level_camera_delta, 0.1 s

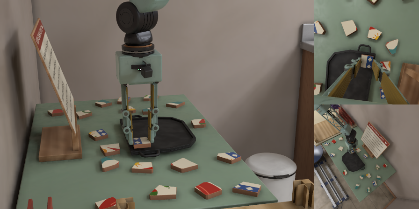R -53 486 1248, 0 100 0, -98 0 -20, 47. Base. Camera 539, 0 30 95, 100 1 0

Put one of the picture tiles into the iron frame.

R500506500500500500496 B500500500
